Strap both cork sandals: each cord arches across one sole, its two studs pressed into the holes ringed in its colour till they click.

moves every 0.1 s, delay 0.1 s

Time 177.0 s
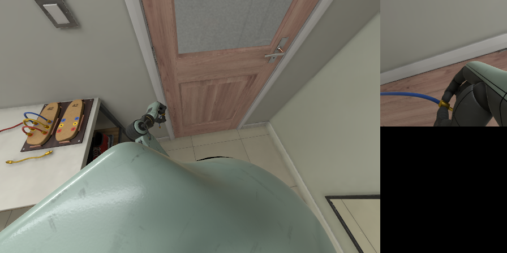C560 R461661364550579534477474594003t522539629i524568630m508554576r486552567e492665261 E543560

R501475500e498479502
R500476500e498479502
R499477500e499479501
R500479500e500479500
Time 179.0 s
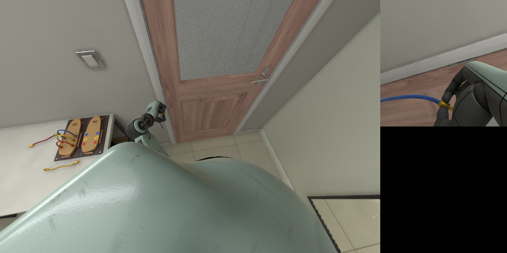C560 R461660365550579534477474594003t522539629i524568630m508554576r486552567e492665262 E543560

R500479500e500480500
R501479500e500480500
R501480500e500480500
R500480500e500480500
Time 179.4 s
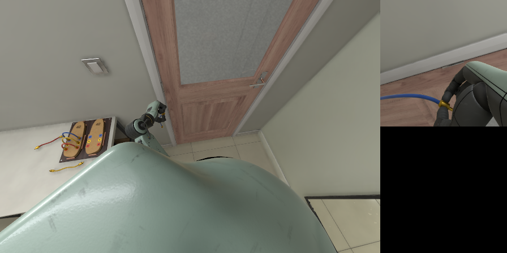C560 R461660364550579534477474594003t522539629i524568630m508554576r486552567e492665262 E543560

R500480500e500480500
R500480500e500480500
R500481500e500480500
R500484500e501480499
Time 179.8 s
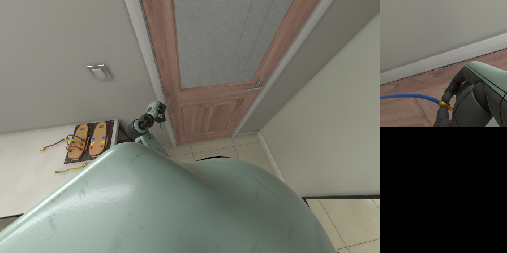C560 R461660364550579534477474594003t522539629i524568630m508554576r486552567e492665262 E543560

R500488500e502483498
R500492500e501490499
Re500497500
hold
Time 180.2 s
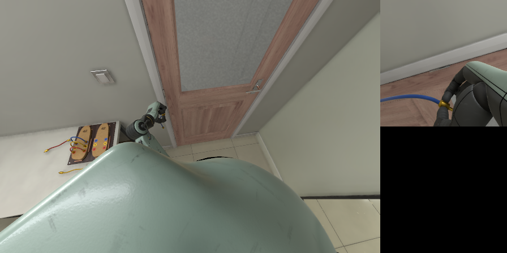C560 R461662365550579534477474594003t522539629i524568630m508554576r486552567e492664261 E543560

hold
hold
hold
hold
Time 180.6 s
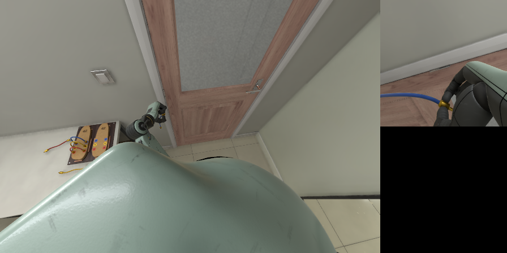C560 R461661365550579534477474594003t522539629i524568630m508554576r486552567e492664261 E543560

hold
hold
hold
hold
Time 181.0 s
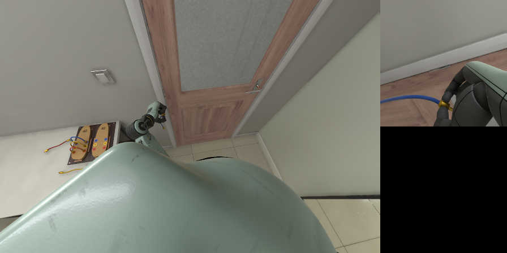C560 R461661365550579534477474594003t522539629i524568630m508554576r486552567e492664261 E543560

hold
hold
hold
hold
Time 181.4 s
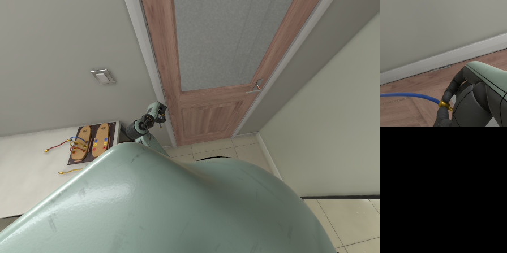C560 R461661365550579534477474594003t522539629i524568630m508554576r486552567e492664261 E543560

hold
hold
hold
hold
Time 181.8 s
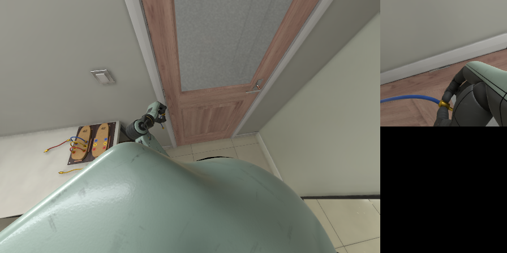C560 R461661365550579534477474594003t522539629i524568630m508554576r486552567e492664261 E543560

hold
hold
Rt501506496
B498500499
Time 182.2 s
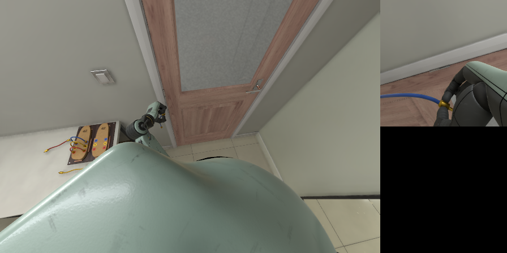C560 R461661365550579534477474594003t522539629i524568630m508554576r486552567e492664261 E543560

B495500497
B491500494
B487500492
B484500491
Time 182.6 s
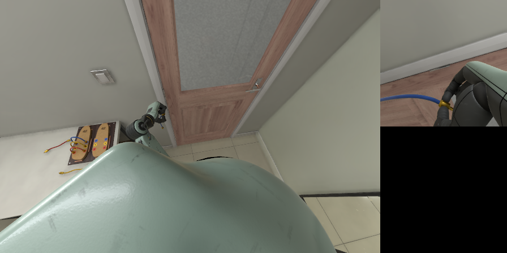C560 R461661364550579534477474594002t522540628i524568630m508554576r486552567e493664261 E543560

B481500489
B477500486
B474500484
B471501483
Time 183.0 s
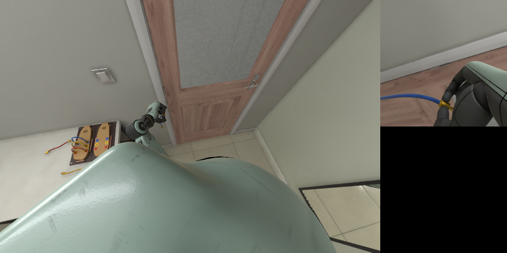C560 R461661364550579534477474594002t522540627i524568630m508554576r486552567e493664262 E543560

B468501481
B464501481
B461501479
R500500499 B459501477
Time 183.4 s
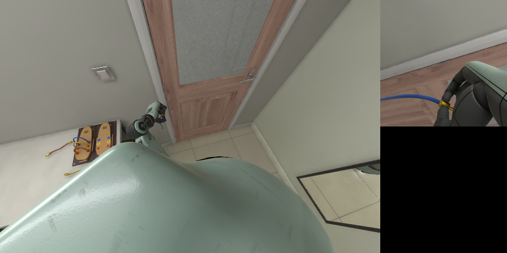C560 R461661364550579534477474594002t522540627i524568630m508554576r486552567e493664263 E543560

Rt501506499 B456501475
B453501474
B451501472
B449502470
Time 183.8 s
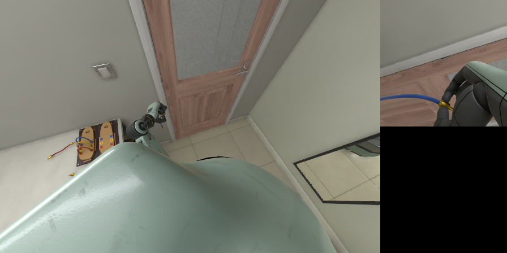C560 R461661364550579534477474594002t522540628i524568631m508554576r486552567e494664263 E543560

B447502469
B444502470
B442502468
B441502466
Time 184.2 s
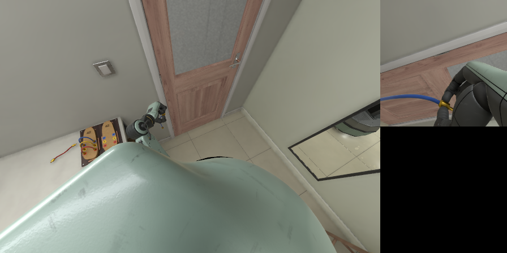C560 R461662364550579534477474594002t522540628i524568631m508554576r486552567e494664263 E543560

B439502466
B438502465
B437502464
R500499500 B436502464
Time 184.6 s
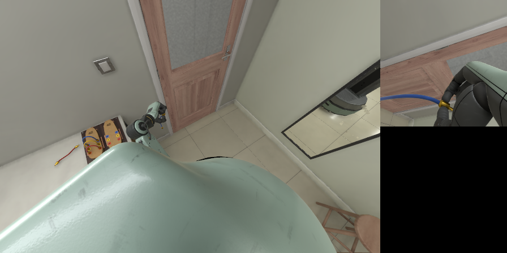C560 R461661364550579534477474594002t522540628i524568631m508554576r486552567e494664264 E543560

B434502463
B434503462
B434503462
B433503463
